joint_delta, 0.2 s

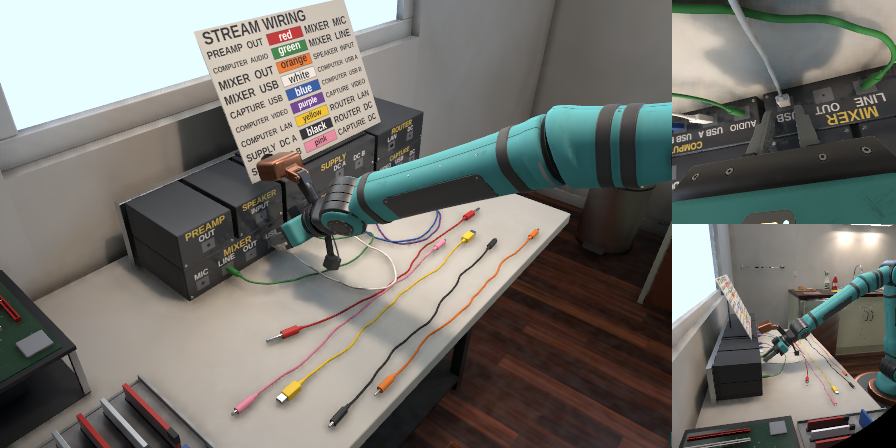R joints -6 11 111 -31 9 35, 878 71 55, 77 1 -64, -1 100 0, 29. Camera 201 656 677, 56 -62 -56, -74 -67 0

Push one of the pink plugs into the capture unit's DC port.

R494467503438579607497
